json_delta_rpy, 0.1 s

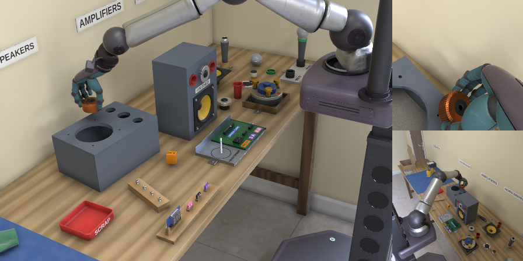R 715 379 983, 0 0 -100, 99 12 0, 48, tips 16 12 125, 21 74 125, 3 76 125, -13 70 122, -28 70 109. Base. Camera -267 1385 1691, 45 -73 -51, -86 -50 -3

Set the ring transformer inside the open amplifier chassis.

{"arm": {"grip": 0.35}, "base": {"forward": 1.5, "left": -17.9, "turn_left": -0.1}}
